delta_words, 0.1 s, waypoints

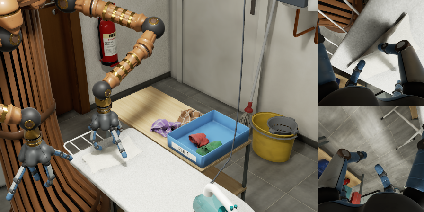R -479 1127 1327, 0 100 0, 78 0 -63, 39, tips 0 -29 179, 146 0 157, 0 30 179, -146 0 157. L -265 1204 1665, 0 100 -1, 79 0 62, 58, tips 0 39 179, 146 0 158, 0 -38 179, -146 0 157. Base. Camera 2124, -1 52 86, 100 2 0

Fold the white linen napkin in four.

R away 1 tipaway 0i500500500m500500500r500500500 L away 1 tipaway 0 open 1t500501500i500500500m500499500r500500500 B500500500
